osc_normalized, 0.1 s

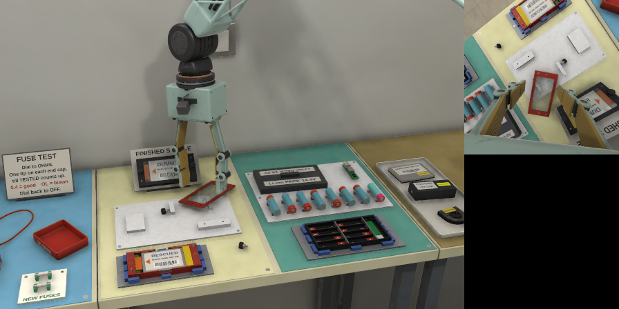R 34 -842 62, 11 11 -99, 5 -99 -11, 92. Base. Camera 994 -158 768, -75 -47 -48, -53 85 -1

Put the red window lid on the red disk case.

[-0.018, -0.009, -0.001, 0.005, -0.004, -0.014, -0.05, 0.000, 0.000, 0.000]
